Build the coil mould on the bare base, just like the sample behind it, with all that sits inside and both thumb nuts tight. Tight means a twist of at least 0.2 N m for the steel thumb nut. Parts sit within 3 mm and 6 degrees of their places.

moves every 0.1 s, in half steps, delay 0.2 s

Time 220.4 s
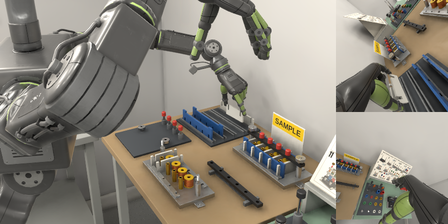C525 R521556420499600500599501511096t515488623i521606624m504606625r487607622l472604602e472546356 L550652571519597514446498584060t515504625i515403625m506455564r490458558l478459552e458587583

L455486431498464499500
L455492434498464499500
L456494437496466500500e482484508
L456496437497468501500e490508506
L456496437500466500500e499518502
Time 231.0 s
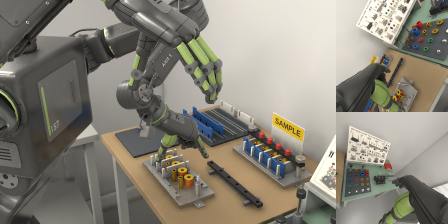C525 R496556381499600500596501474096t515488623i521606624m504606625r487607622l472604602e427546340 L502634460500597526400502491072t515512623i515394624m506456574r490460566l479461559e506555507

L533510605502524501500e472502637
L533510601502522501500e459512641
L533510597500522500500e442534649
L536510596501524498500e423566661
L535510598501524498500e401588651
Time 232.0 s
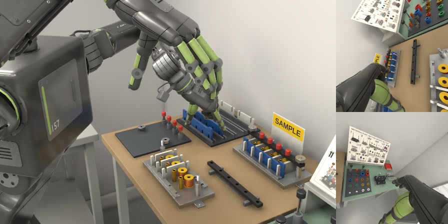C525 R496556382499600500596501474096t515488623i521606624m504606625r487607622l472604602e427546340 L520640516510596526406500535068t515510624i515397625m506456574r490459566l479461559e472577581

L526510601504524498500e402542521
L529510601503524499500
L531508600501524498500
L529508601503524499500
L529508601504524498500e478506501
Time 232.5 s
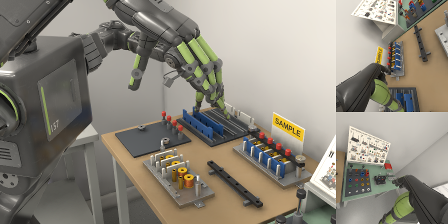C525 R496556381499600500596501474096t515488623i521606624m504606625r487607622l472604602e427546340 L528644544516596525416500555068t515510624i515397625m506456574r490459566l479461559e442589591

L530508602502524497500e491510499
L530508599501524498500
L530510599503524499500
L528512598504524498500
L529512596504524498500
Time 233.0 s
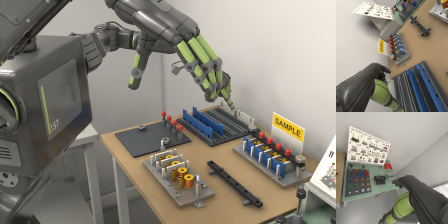C525 R496556382499600500596501474096t515488623i521606624m504606625r487607622l472604602e427546340 L537647572522595522430499572068t515510624i515397625m506456574r490459566l479461559e437591591

L528512593504524498500
L524514584501520498500
L521518575501516498500
L516524556502512497500
Re503500502 L512528535502508497500e559498479
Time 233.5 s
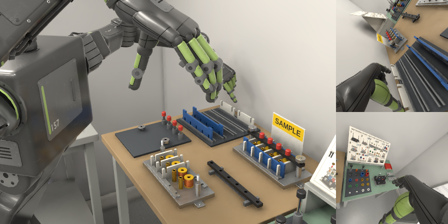C525 R496556382499600500596501474096t515488623i521606624m504606625r487607622l472604602e427546340 L545652598526595518447499585068t515510624i515397625m506456574r490459566l479461559e452586589

L506524517
L499520506
L497506501501500498500
hold
hold
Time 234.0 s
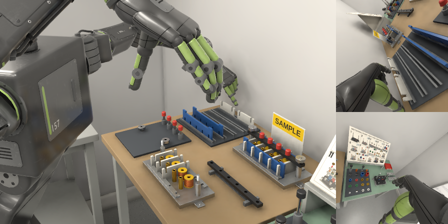C525 R496556382499600500596501474096t515488623i521606624m504606625r487607622l472604602e427546340 L547659605528594517451499587068t515510624i515397625m506456574r490459566l479461559e465584585

hold
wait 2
L498496496
L497496494
hold
hold
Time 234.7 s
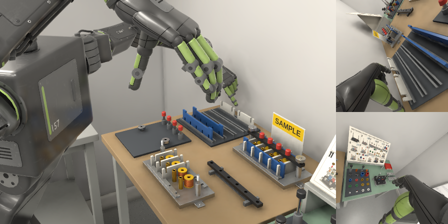C525 R496556382499600500596501474096t515488623i521606624m504606625r487607622l472604602e427546340 L547659604529594517451499587068t515510624i515397625m506456574r490460566l479461559e465584585

L497496498
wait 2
L498504499
L497512501
L497518501
L498518499
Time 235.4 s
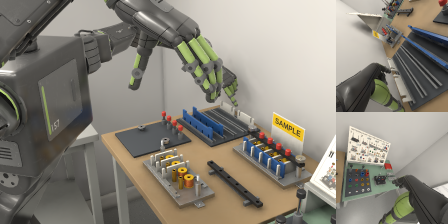C525 R496556382499600500596501474096t515488623i521606624m504606625r487607622l472604602e427546340 L547659604529594517451499587068t515510624i515397625m506456574r490459566l479461559e464584585

L498514499
L496508500
L497502498
hold
hold
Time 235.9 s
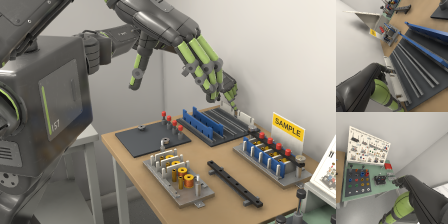C525 R496556382499600500596501474096t515488623i521606624m504606625r487607622l472604602e427546340 L547664605529594517451499587068t515510624i515397625m506456574r490459566l479461559e467587584

Lt500494501i500507501
hold
Li500506500
Lt500500501i500501500
Lt500496502i500505502m500500499r500500499l500500499
